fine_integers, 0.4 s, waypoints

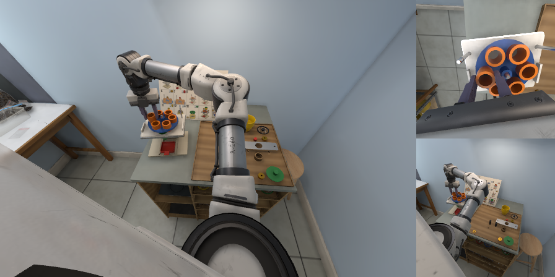R 591 476 1000, 0 0 -100, 58 -81 0, 38. Base. Camera 242 33 1399, 61 28 -74, 41 -91 0
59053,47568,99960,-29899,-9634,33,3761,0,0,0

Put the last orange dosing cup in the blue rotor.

59076,47544,98835,-29900,-9635,33,2959,-3,1,-1
